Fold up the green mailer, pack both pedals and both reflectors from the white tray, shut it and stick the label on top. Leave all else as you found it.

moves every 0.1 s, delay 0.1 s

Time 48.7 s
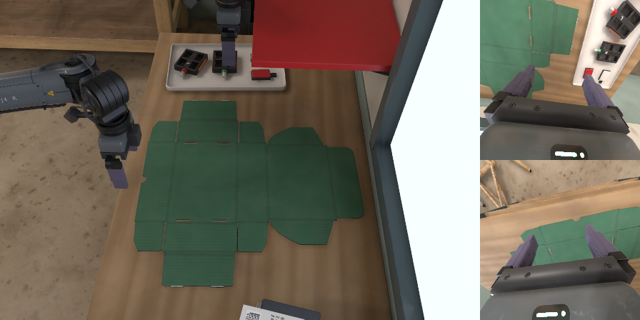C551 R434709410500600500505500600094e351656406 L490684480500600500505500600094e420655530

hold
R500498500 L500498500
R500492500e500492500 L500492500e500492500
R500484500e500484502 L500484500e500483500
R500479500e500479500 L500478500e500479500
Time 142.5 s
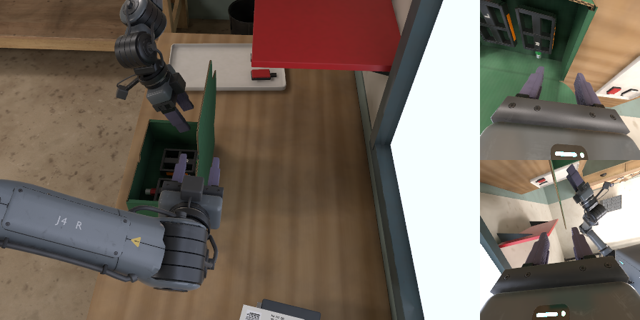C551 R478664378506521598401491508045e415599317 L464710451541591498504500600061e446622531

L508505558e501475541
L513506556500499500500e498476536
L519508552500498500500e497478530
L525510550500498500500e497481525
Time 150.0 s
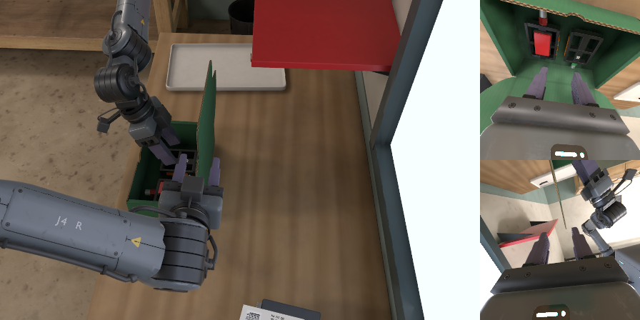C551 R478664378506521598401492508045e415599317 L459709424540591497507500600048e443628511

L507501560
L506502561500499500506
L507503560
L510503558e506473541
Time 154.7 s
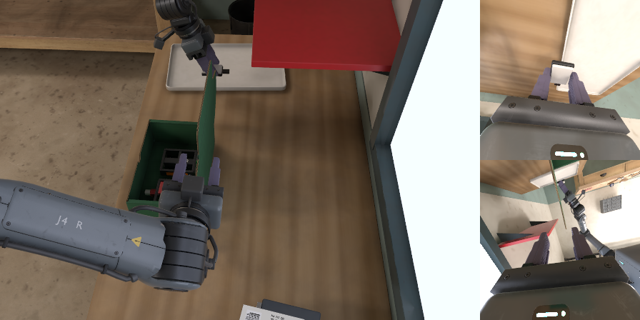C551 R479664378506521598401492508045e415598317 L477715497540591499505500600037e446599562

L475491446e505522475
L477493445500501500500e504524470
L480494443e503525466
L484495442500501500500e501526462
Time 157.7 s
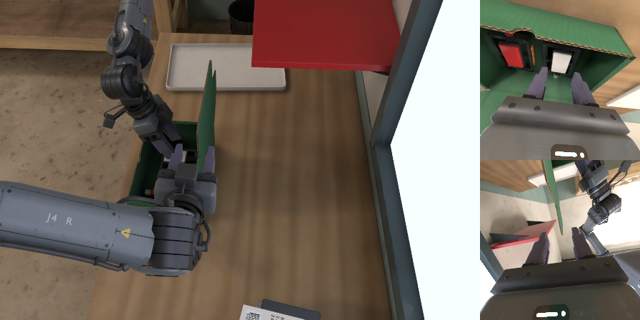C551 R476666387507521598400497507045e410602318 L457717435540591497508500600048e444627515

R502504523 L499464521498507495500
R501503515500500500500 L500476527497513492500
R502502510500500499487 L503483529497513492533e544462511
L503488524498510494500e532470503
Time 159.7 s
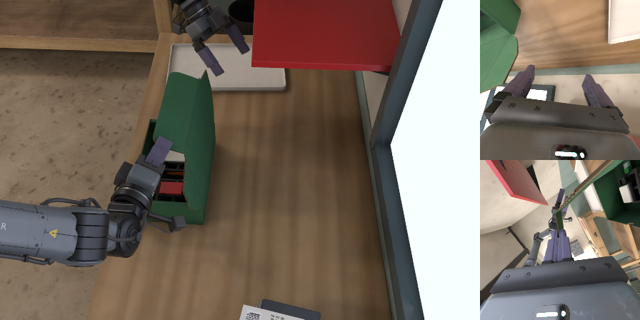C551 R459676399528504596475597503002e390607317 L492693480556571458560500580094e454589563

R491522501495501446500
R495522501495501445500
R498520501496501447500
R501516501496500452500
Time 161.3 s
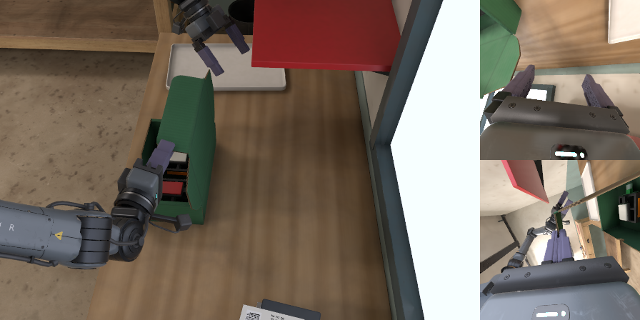C551 R461677399528503596485599501010e392609319 L492693480556571458560499580094e454589563

hold
hold
R499499493500500503500
R498496477501500508500
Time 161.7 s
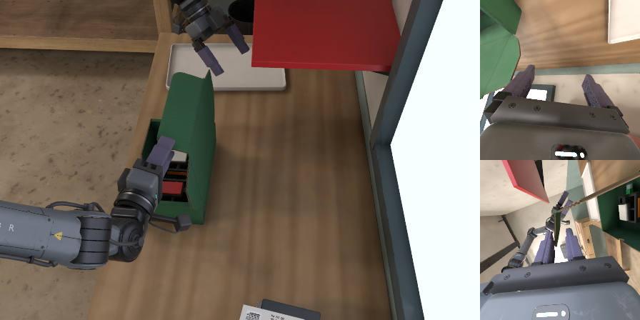C551 R461677398528503596485599501025e392609319 L492693480556571458560499580094e454589563

R497495471501500509500
R497498483500499506500
R497511496
R497535498
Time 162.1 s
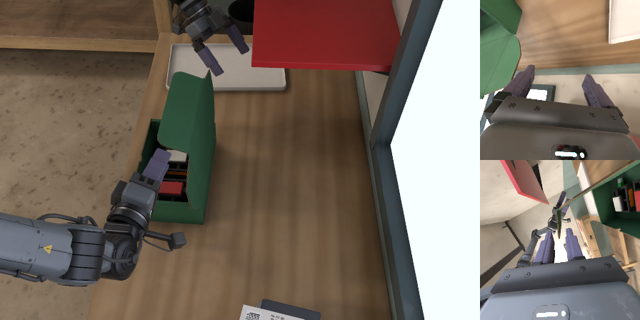C551 R460676389528505596475597502025e391605315 L492693480556571458560500580094e454589563

R494547496501501500500
R493542495501502502500
R492530495501508510519
R496515494504519523500e460507504
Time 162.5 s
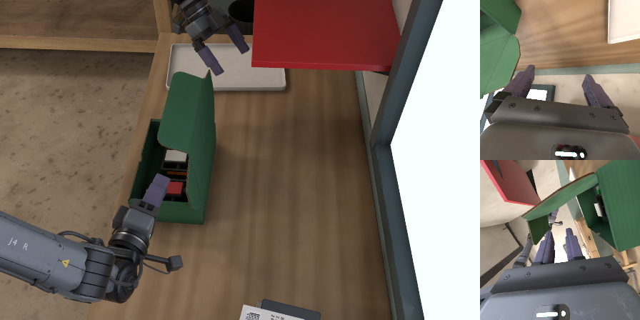C551 R458694387530505595472596504025e397613324 L492693480556571458560499580094e454589563

R496505492507527533537e438499497
R496498489507531536500e431492496
R497494487507532537540e434486497
R498493485508532537536
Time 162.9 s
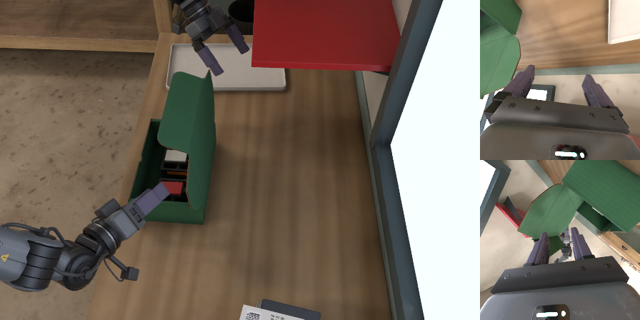C551 R455696384560519577437571531050e375614325 L492693480556571458560500580094e454589563

R499493484508532537537
R501494482508531536500
R506496479507528532500
R517497472505521525500
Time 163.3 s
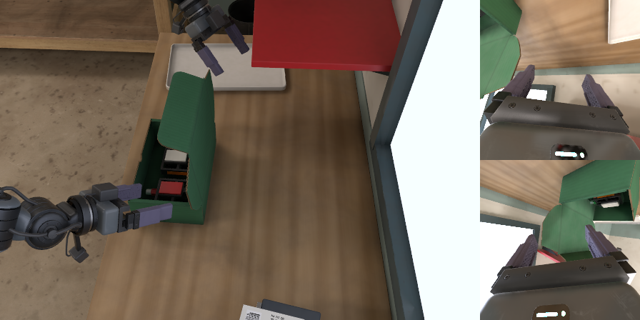C551 R455694377572550549434526570094e355606324 L492693480556571458560500580094e454589563

R526498467504515519500
R534500464504513516500
R539502468503512514500
R547501481502507509500
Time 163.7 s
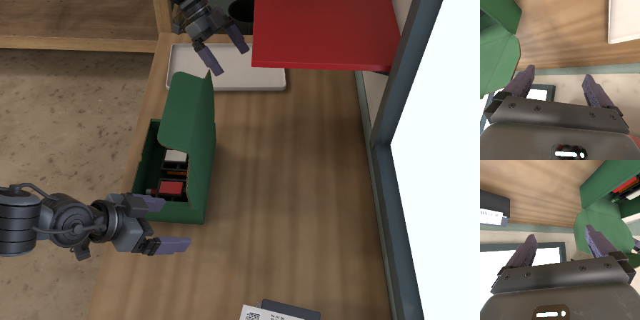C551 R468693362565567536449504586094e359605321 L492693480556571458560499580094e454589563

R544500493501503504500
R525500499
R506500500
hold
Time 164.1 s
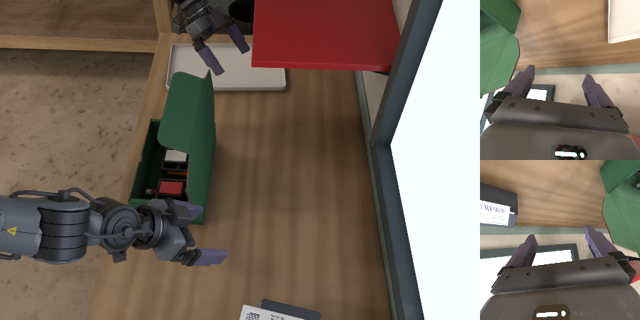C551 R482693358563570533453500588094e372611322 L492693480557571458560499580094e454589563

hold
hold
R497501512 L495500491
R493501523 L490500483
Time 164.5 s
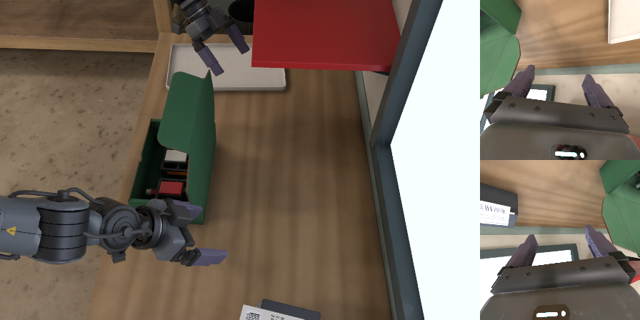C551 R482693359563571533453500588094e372611322 L492693480557571458560499580094e454589563

R486500520 L484500486
R482499511 L481500493
R480500512500500500500 L478501491
R481500517 L479500486
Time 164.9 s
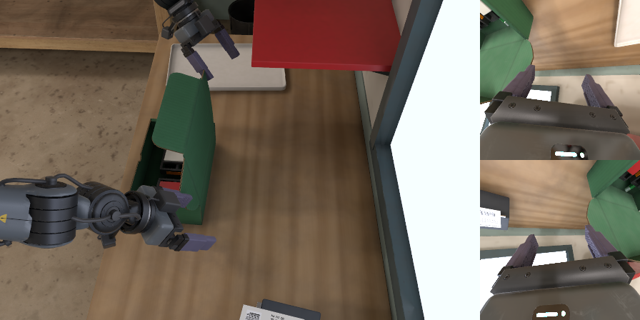C551 R476693365563571532453501588092e367611324 L485693475557571459560499580093e454592561

R483500524 L481499479
R488499527501499500500 L484500477499501499500
R494498525500491498500 L490499477500509497500
R501497524498481495500 L497497476501520495500e504499496
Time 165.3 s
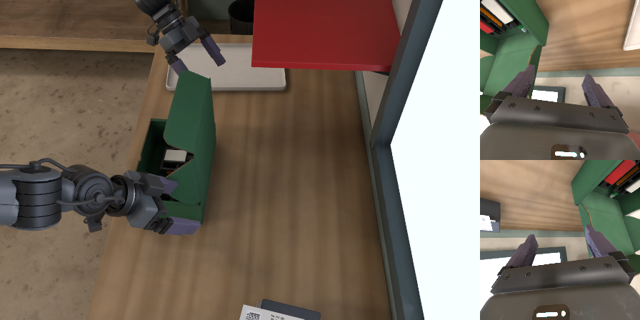C551 R469693375561571534451501587094e362611325 L476693467556571457562499578094e453597558

R511494526495466491500 L507495473503534491500e513486499
R515493527493453488486 L511493472505547488486e519479499
R511492526493448487500 L507492472506552487500e523477495
R498492526493447488460 L494492474506553487460e527479487
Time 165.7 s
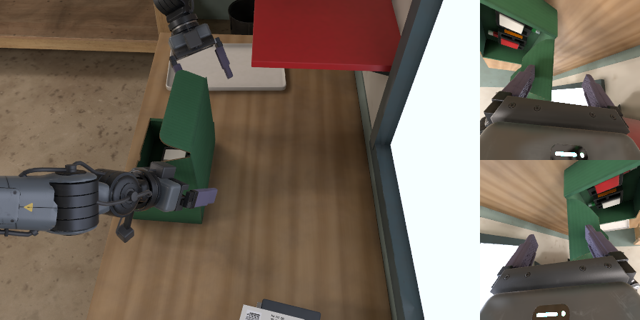C551 R474691386544567559413518545094e376611322 L479691455534567435593482531094e458593556

R482496523492449488460 L479497480506552487460e523485484
R474500517493454489461 L473501487505546488470e518491484
R481502510496472494500 L480501494503528493500e511496489
R494501503499491498500 L493500498
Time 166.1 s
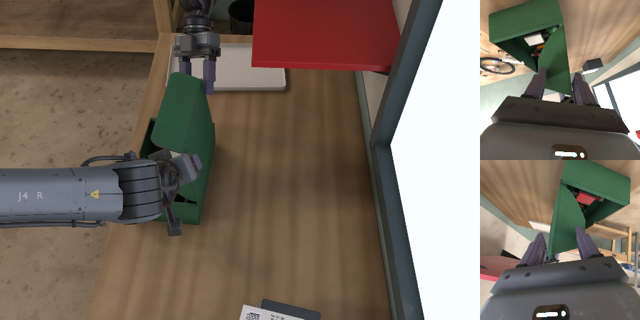C551 R466690395507570571410535474054e398609320 L471690448496570429585465461050e468586550

hold
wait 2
L500500499500500500500
hold
hold
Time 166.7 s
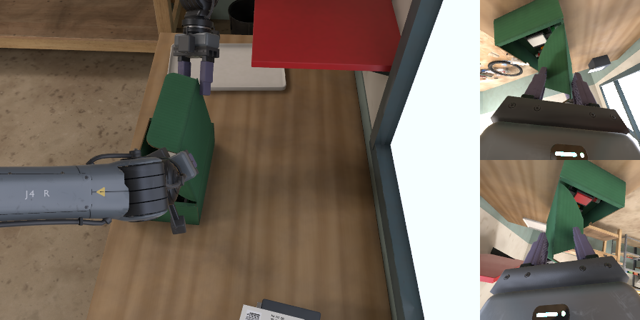C551 R465690395505570571411535471050e400609320 L470690448494571430583465457050e469586549

R496501501500502500500 L498501499500501500500
R492502501500503500500 L497502499500502500500
R490504501500502500500 L494504499
R491505501 L492505499
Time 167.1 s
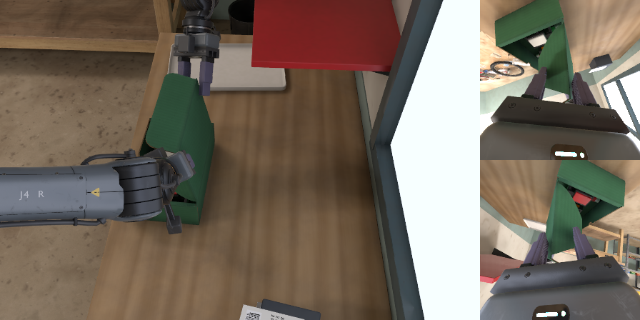C551 R464690395507571570410535473050e397609320 L469690448493571430582465456050e469586549

R488506502 L488506500500500500500
R484508502 L484508501
R480512502 L480512503
R477516501499501500510 L478516505500500501510
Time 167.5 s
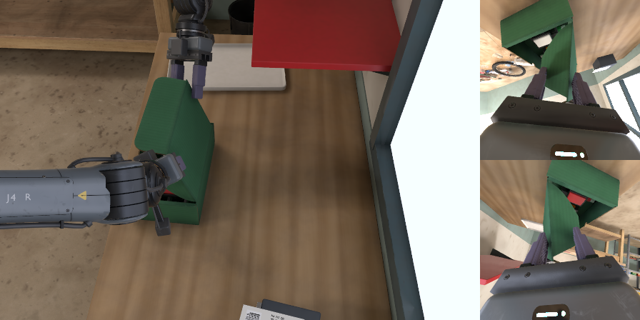C551 R459693396508571571410536474050e394609319 L464693448493571430582464455050e468588549

R475518500496501501500 L476518506504499501500
R476518500493502503520 L477518505508498501520
R479516499490505505500 L480516505511495503500
R482513497488507507500 L483513507512493504500
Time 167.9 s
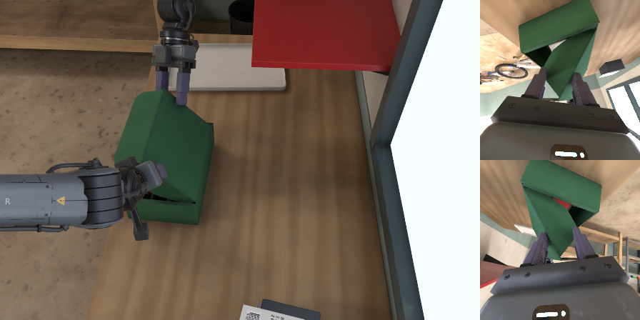C551 R448700396507574566409532474050e388609319 L454700450493575434583468454051e465593548

R490508498492505505500 L490508505508495503500
R497503499
L500501500501500500500
L500500500
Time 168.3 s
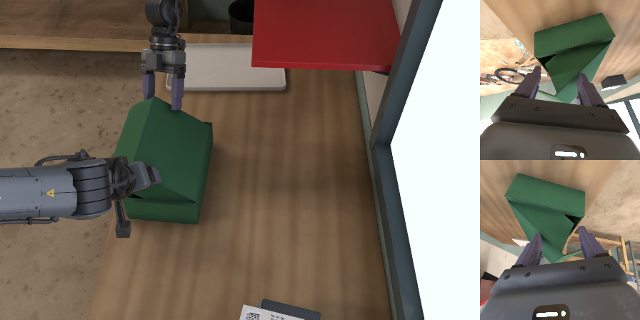C551 R444704395507582557406524477070e385609319 L450704452494582443587476457071e465595547

hold
hold
L502492509500500500524
L502482517502498501500
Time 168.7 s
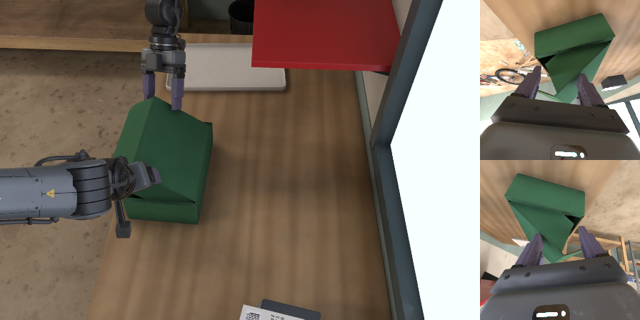C551 R444704395507582557406524477070e385609319 L450703452494582443587477457070e465595546

L493471514509491504500
L484466501517484507500
L485478481520482508500
L493493463520483507500
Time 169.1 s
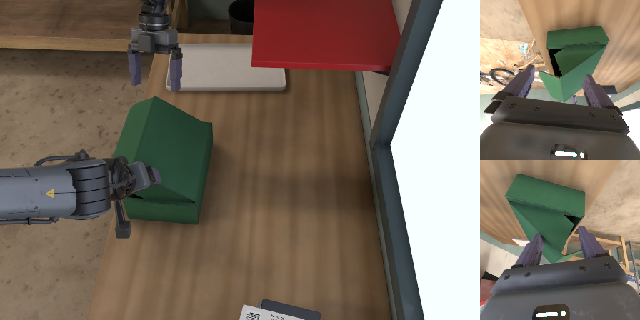C551 R444704395507582557406524477070e385609319 L446691456496590458595490469094e466589551

L495504451517485505500e528522414
L495512450514487504500e515523414
L495518462509492503500
R499499498 L497521477503497501481
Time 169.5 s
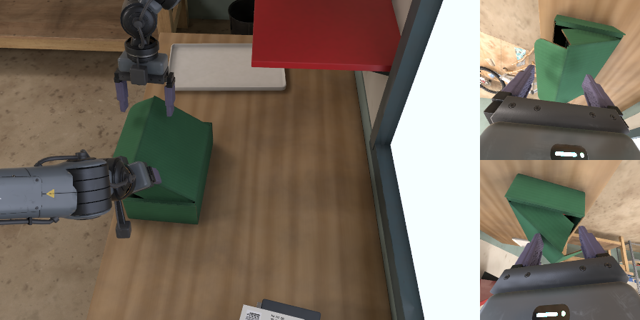C551 R444704395507582557406524477070e385609319 L444694436495598478599502489094e476597519

R498493485 L499518491500500498500
R498486467 L500513497499500495466
R503485451 L503510497499500488500
R510489446499502499493 L504510499498501482465
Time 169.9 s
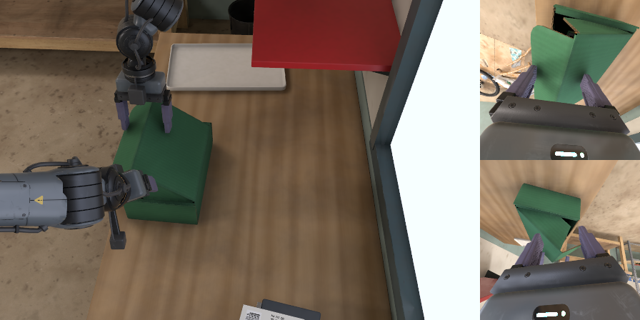C551 R443700385507582557406524477070e384604315 L444701432502598479599496491080e474603510

R524498447494510491500 L504509499497501479500e497504490
R536506451488519482485 L506507500498500478500e500501483
R544510452485525478500 L507505501498500482497
R549511451484527476490 L506505501499500488500
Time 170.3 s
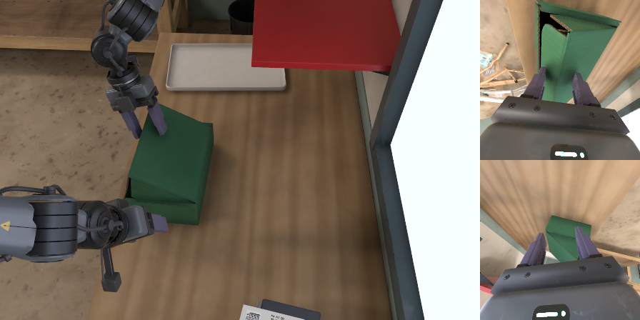C551 R455700361531585543408538491055e379595309 L446705431531592476594466490050e472605505

R550510451483527475500 L503507501500500494504
R547509449483527476492 L498511501500500498500
R546509448483527476500 L495513501500500501500
R542508452484526477500 L495514501500500502500
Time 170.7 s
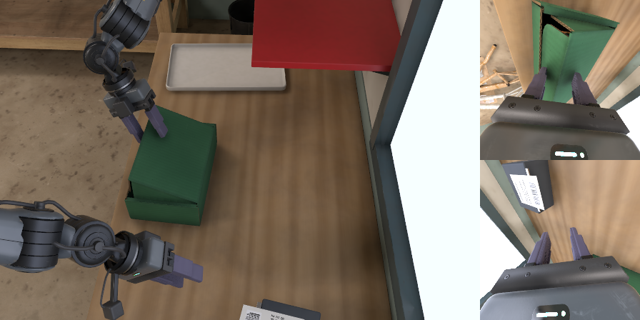C551 R477704339570571502429569511040e373603315 L446708432538589476590458491054e472605500

R524504472490517486500 L496509501500500502500
R506501492496506495500
R500500498
hold
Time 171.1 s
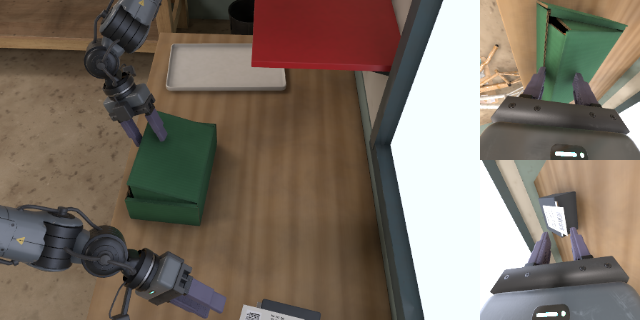C551 R485705328579557480444582514040e375616327 L445711432537590476591460491054e471606498

hold
hold
L495506500501501514518e501499513
L492510501503503526500e502499520
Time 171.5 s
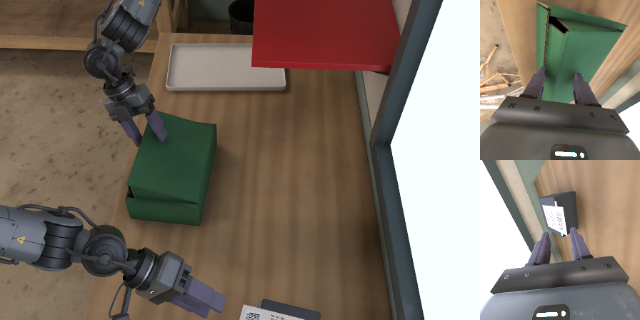C551 R485705329579557480445582514040e375616327 L445711432535591476592462490054e471606498

L495510501503502525500e502499515
L498510501502501519500e500500506
L500510500501500511500e499501501
L502509500500500505500
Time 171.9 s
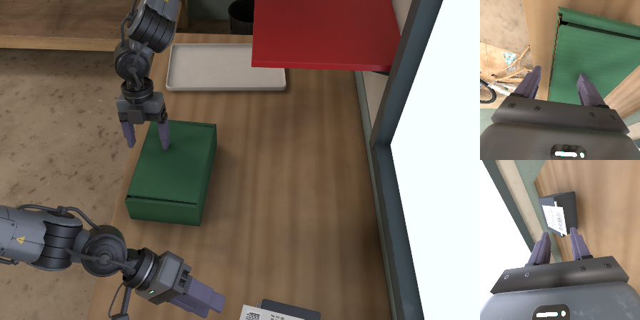C551 R485705329579557480445582514040e375616327 L443716432503598479599494487072e471606504

L501506500500500502500
L501501501500499501500
L503489502500496501500
L506475505500490501488
